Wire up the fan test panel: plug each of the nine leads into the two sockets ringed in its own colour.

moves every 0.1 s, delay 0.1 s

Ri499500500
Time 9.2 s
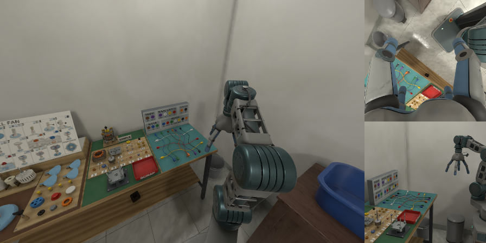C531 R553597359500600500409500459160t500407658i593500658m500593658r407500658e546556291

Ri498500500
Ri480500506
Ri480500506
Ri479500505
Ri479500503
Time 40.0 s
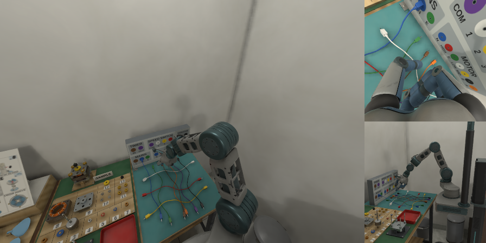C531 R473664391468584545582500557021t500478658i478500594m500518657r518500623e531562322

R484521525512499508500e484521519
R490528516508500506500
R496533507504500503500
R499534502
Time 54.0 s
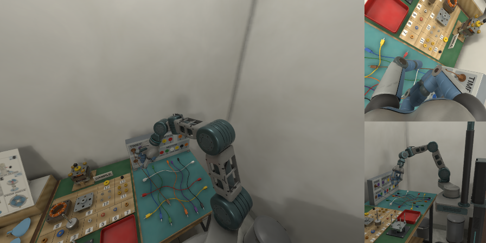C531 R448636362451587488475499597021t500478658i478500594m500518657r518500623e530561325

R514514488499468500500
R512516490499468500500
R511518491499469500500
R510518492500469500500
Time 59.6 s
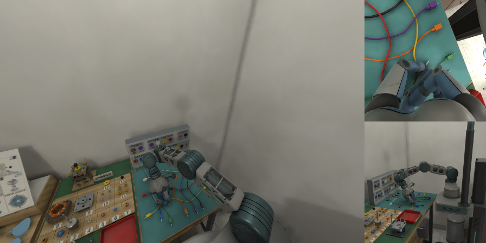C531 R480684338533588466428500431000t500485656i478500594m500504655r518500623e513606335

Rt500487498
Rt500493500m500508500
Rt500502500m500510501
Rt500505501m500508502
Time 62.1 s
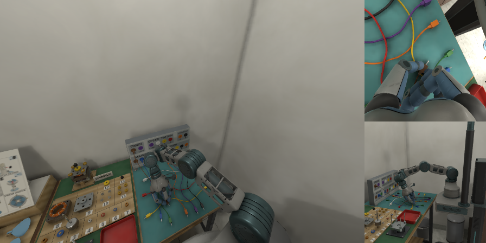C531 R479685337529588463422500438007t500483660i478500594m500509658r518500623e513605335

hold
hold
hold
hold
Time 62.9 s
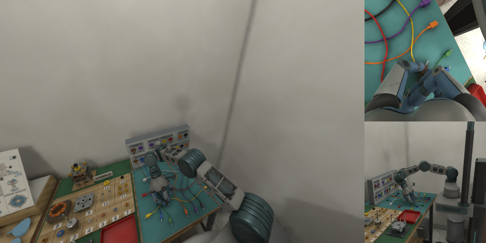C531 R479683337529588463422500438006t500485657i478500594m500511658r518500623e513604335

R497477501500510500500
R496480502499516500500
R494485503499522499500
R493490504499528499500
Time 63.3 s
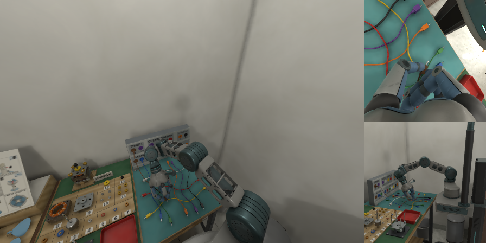C531 R478674338524588459414500449006t500485657i478500594m500511658r518500623e515594337

R492494503499531500500
R492496503498532500500
R492496503498532500500
R491496503499532500500
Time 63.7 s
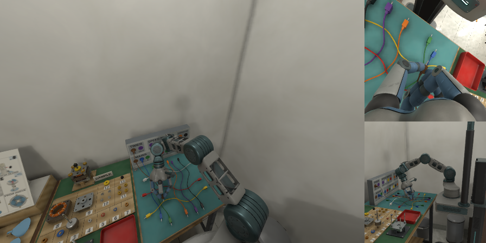C531 R474671339506587451401500489006t500485657i478500594m500511658r518500623e520587339

R492496502500532500500
R492496501500533501500e521491484
R491496501500533501500e521492480
R492495501500532501500
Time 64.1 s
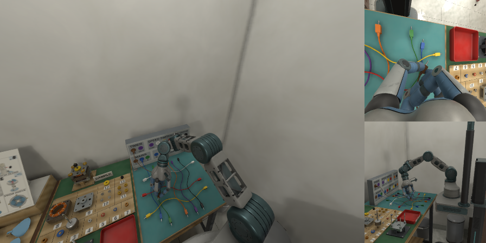C531 R470670340483587453406500535006t500485657i478500594m500511658r518500623e528582334

R492495501500532500500
R491496501500532500500
R491496500500532500500
R491496500500532500500
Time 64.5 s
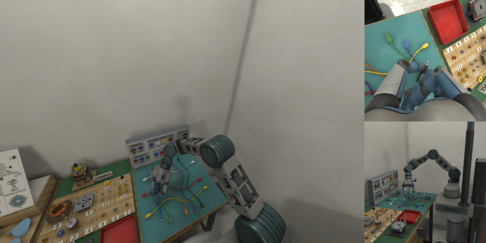C531 R466668340464587466432501574006t500485657i478500594m500511658r518500623e535577325

R490496499501532500500
R490496500501532500500
R490495499501532501500e505488469
R490495500500532501500e503489472
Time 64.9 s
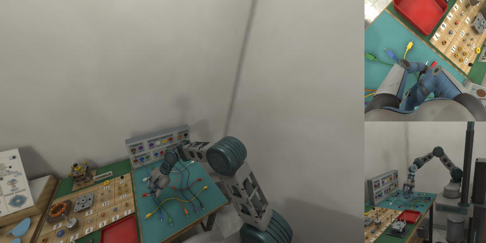C531 R461667341452587486472500596006t500485657i478500594m500511658r518500623e538571314

R489495499500532500500e498487478
R488496500500532500500e495484485
R488497500501532501500e493485488
R489497499502532502500e490488490
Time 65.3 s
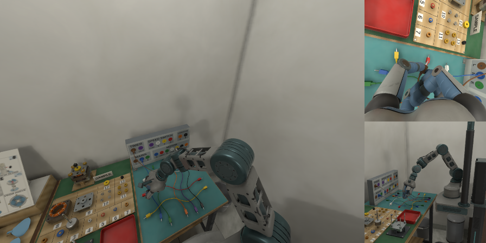C531 R457665342451586509518501598006t500485657i478500594m500511658r518500623e537566305

R488496499502533503500e486491492
R487496499502533503500e480495495
R487496499503532502500e473498497
R487497500504531502500e467501498
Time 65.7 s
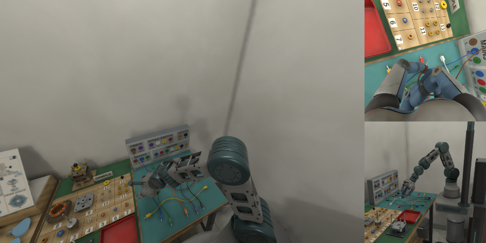C531 R452663342457584532561501580006t500485657i478500594m500511658r518500623e532562302

R486498504504529502500e462504500
R485499509503526502500e461506503
R483499518502519501500
R482501526502512500500
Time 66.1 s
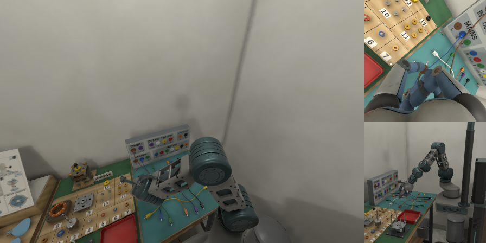C531 R447662344471581551587501549006t500485657i478500594m500511658r518500623e518563302

R482501534501506500500
R481502539
R480502541
R480502541
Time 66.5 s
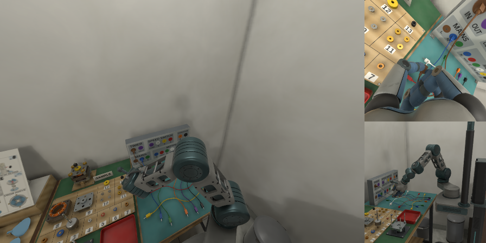C531 R440662358477581555592500538006t500485657i478500594m500511658r518500623e508567307

R480503540
R481504540
R483505537
R484507533
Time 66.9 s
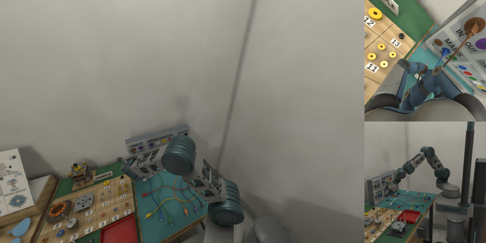C531 R431663375477581555592500538006t500485657i478500594m500511658r518500623e500571316

R487509527
R489509521t500494503m500502500r507500486
R493507515
R496504508
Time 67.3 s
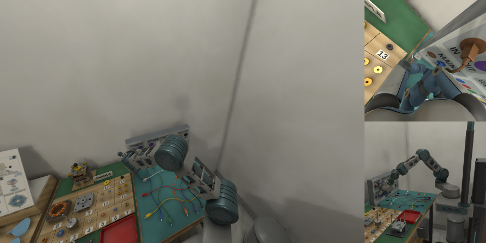C531 R426667387477581555592500539000t500489655i478500594m500505656r518500622e494576323

hold
R500501501
R500500500
Rt500494500m500510501
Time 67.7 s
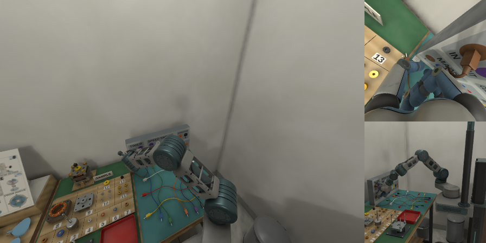C531 R425668389476580555592500539004t500484657i477500594m500507656r518500622e492578324

hold
Rt500495500m500509502
hold
hold
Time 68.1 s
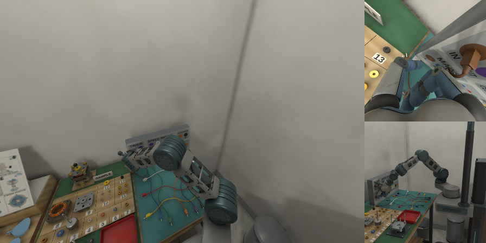C531 R425668388476580555592500539019t500478657i477500594m500516657r518500622e493577324

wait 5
R501501497500498500500
R503502493501495500500
R506504488501490500500
R508506484501485500500
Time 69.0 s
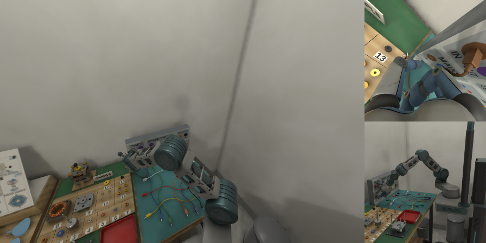C531 R425668387474580555591500542020t500478657i477500594m500517658r518500622e494577323

R509508480501479501500
R508510479502476502500
R506511482501476502500
R504510487501478501500
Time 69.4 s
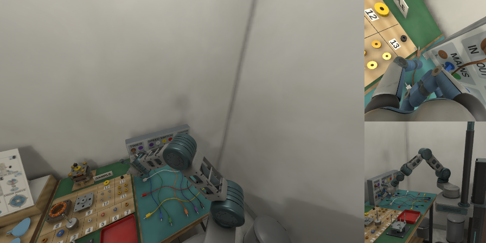C531 R428671379460578548576500565021t500478657i477500594m500517658r518500622e502574322

R502508491501483501500
R502505494500489501500
hold
R500501500499498500500
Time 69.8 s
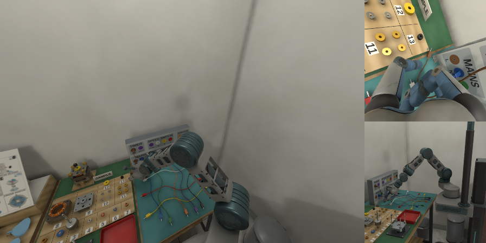C531 R429674375448577538558500581021t500478657i477500594m500517658r518500622e507574324

hold
R500500500
hold
R498501502501499501500
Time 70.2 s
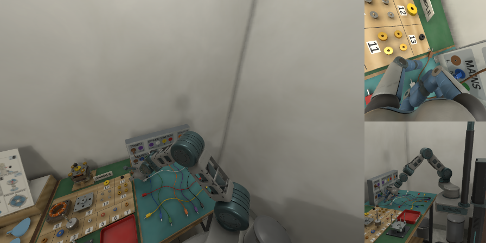C531 R429674374447577536557500582021t500478657i477500594m500517658r518500622e508574325

R495503507501498502500
R491506514502496503500
R486508520503494504500
R483511522503493504500
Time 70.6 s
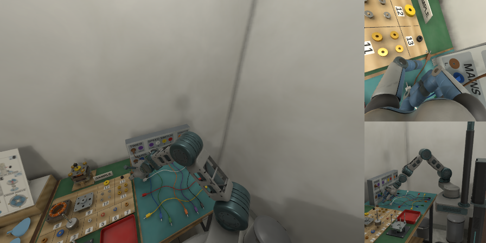C531 R426676378444574536553500585021t500478657i477500594m500517658r518500622e507576328

R482512521502494504500
R484513516501496503500
R487513511
R488512508m500503500
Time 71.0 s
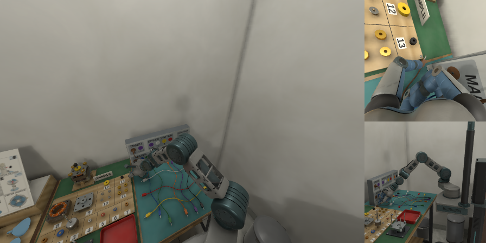C531 R420680385438571535549499587019t500478657i477500594m500516657r518500622e502583336

R489513508m500504500
R493511506m500505500
hold
Rm500501500
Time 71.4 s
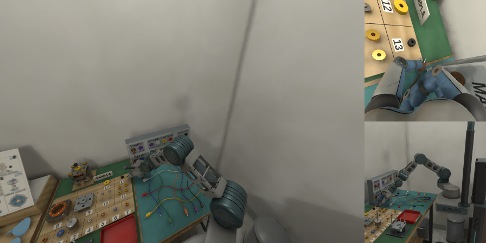C531 R418684386438570535549499587022t500478657i477500594m500519657r518500622e500586336

Rm500499500
Rm500498500
hold
Rt500506500m500492500
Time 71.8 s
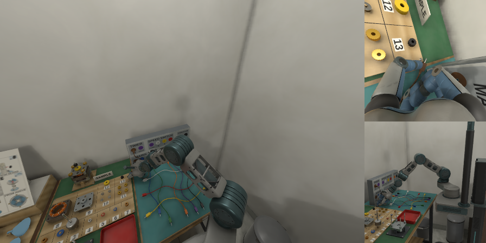C531 R418684386438571534548499588021t500478657i477500594m500518657r518500622e499586337

Rm500492500
Rm500492499
hold
Rt500502500m500496499
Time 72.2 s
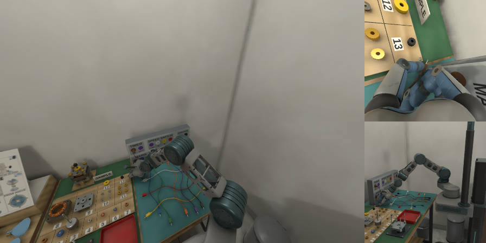C531 R418684387438571534547499588008t500483658i477500594m500510657r518500622e500586337

Rm500495498
Rt500503499m500493497
Rt500504499m500492497
Rm500492496
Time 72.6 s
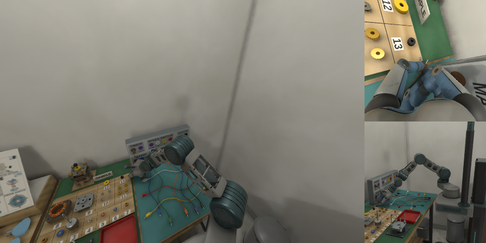C531 R418684387438571534547500588005t500484658i477500594m500507656r518500622e500586337

Rt500505498
Rt500505497m500495496
hold
hold
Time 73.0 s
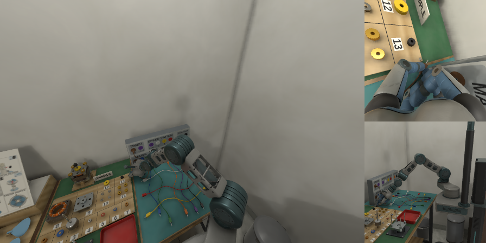C531 R418684387438571533547500588000t500486657i477500594m500504654r518500622e500586337

R502501499
R504501497500501500500
R506501494500502500500
R507501492500503500500e503498492
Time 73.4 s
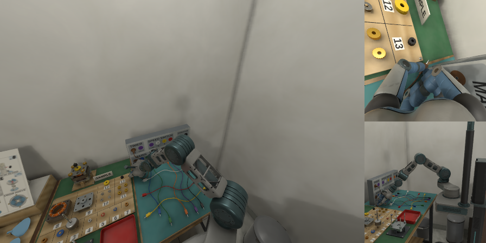C531 R419684386438570534548500588000t500486656i477500594m500504654r518500622e500586337

R508501491500504500500e504499490
R509501492500506500500e501497489
R509501492499507499500
R508501492499507499500
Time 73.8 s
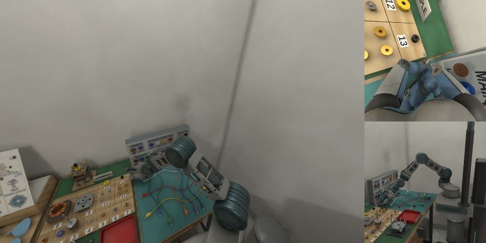C531 R422684383440570538554500584000t500487656i477500594m500504654r518500622e501585333

R508501492500508500500t500497501m500504502
R508500493501508500500t500496502
R506500494500506500500t500497501
R504499496500504500500
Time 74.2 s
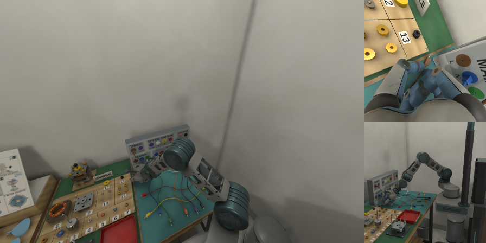C531 R426685380445571544563500578004t500484657i477500594m500507655r518500622e501583328

Rm500500501
hold
hold
hold
R501500499500501500500
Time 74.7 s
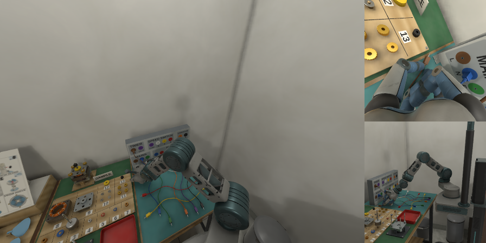C531 R426684379446571546565500576005t500484657i477500594m500507656r518500622e500582327

hold
hold
hold
Rt500494500m500508500
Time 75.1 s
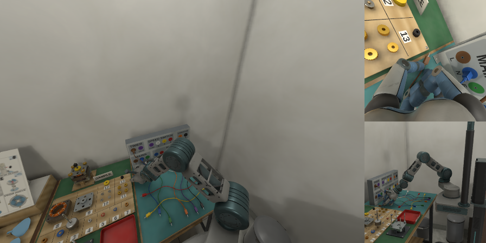C531 R427684379446571546565500576005t500484657i477500594m500507656r518500622e500582326

hold
Rm500509501
hold
hold
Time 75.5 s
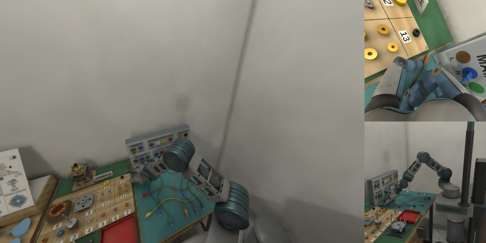C531 R427684379446571546565500576019t500478657i477500594m500515657r518500622e500582326

hold
Rm500501500
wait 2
R497500503500496500500
R494501505500492500500
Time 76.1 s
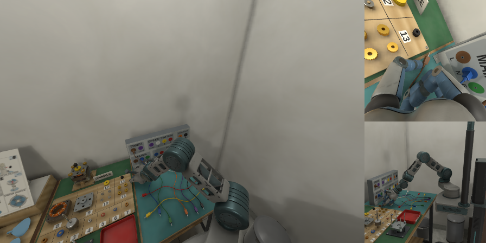C531 R427684379446571546565500576021t500478657i477500594m500518657r518500622e500582326

R491501508500489500500
R490501508500489500500
R491502507500493500500
R494502505
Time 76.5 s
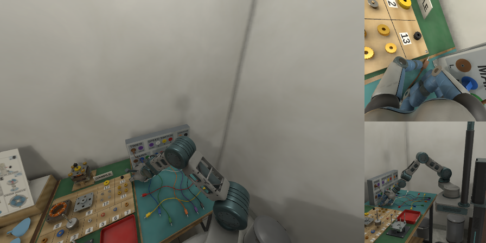C531 R423685382441571539555500584021t500478657i477500594m500518657r518500622e501584332

R496501502500499501500
hold
hold
hold
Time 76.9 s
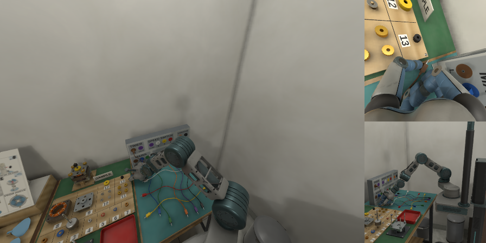C531 R421685383440570537552500585021t500478657i477500594m500518657r518500622e501585333

R500500500t500506500m500491499
hold
Rt500505500m500491499
hold
Rt500504500m500493498
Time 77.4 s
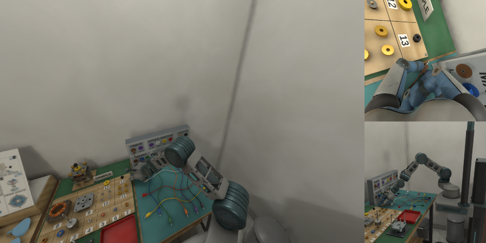C531 R421685383439570537552500585010t500482658i477500594m500511657r518500622e501585333

Rt500505499m500490496
Rt500507498m500488494
Rt500508497m500486493
Rt500509495m500485491
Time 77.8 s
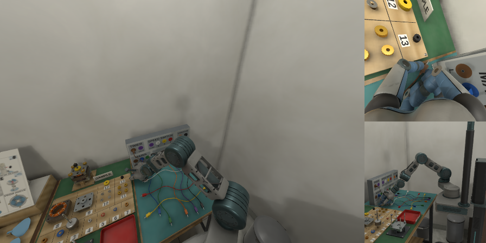C531 R421685383439570537552500585008t500483659i477500594m500509658r518500622e501585333

Rt500510494
hold
hold
hold
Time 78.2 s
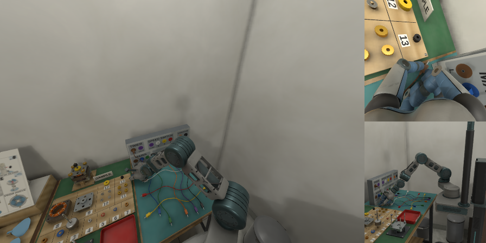C531 R421685383439570537552500585007t500483658i477500594m500509657r518500622e501585333

R501496499500504500500
R502491498500508500500
R502485498500514499500
R504479500500520499500
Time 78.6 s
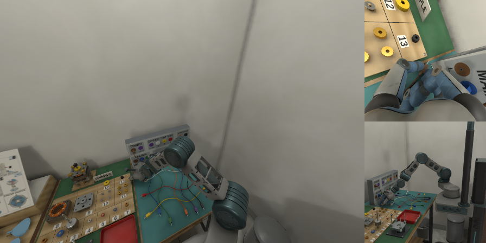C531 R422684382441570540556500583007t500483658i477500594m500509657r518500622e500584331

R505475503500526499500
R506473506500528500500
R504476509500524500500
R503480511500519500500
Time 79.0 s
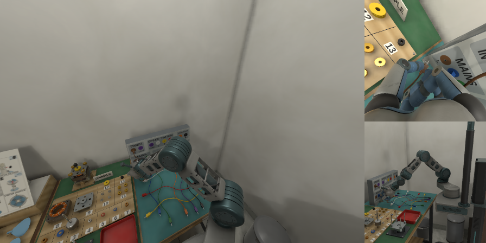C531 R424675384458571556580500560007t500483658i477500594m500509657r518500622e496578323

R502487511500512499500
R499492508500506499500
hold
hold
